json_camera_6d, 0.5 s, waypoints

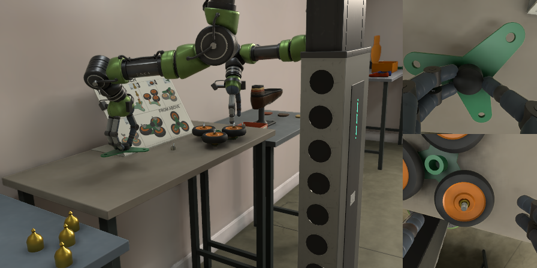R 124 -68 1529, 4 97 25, 20 -25 95, 109, tips 0 -64 145, 12 62 147, -12 62 147. L -239 28 1245, 3 97 24, 58 -21 78, 26, tips 0 22 145, 12 -22 147, -12 -21 146. Base. Camera 398, -4 -97 -24
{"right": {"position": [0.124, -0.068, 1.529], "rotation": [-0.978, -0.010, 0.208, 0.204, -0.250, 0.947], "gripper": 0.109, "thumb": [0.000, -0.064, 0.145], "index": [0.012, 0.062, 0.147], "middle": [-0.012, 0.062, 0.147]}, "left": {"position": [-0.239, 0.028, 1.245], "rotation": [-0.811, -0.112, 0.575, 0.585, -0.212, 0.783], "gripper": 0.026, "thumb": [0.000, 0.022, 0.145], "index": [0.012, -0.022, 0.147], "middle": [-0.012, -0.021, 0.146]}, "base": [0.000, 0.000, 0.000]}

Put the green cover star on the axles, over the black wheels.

{"right": {"position": [0.148, -0.100, 1.613], "rotation": [-0.819, -0.104, 0.564, 0.572, -0.221, 0.790], "gripper": 0.111, "thumb": [0.000, -0.065, 0.145], "index": [0.012, 0.064, 0.146], "middle": [-0.012, 0.064, 0.146]}, "left": {"position": [-0.136, -0.025, 1.332], "rotation": [-0.907, -0.071, 0.416, 0.421, -0.238, 0.876], "gripper": 0.011, "thumb": [0.000, 0.010, 0.141], "index": [0.012, -0.011, 0.144], "middle": [-0.012, -0.011, 0.144]}, "base": [0.000, 0.000, 0.000]}
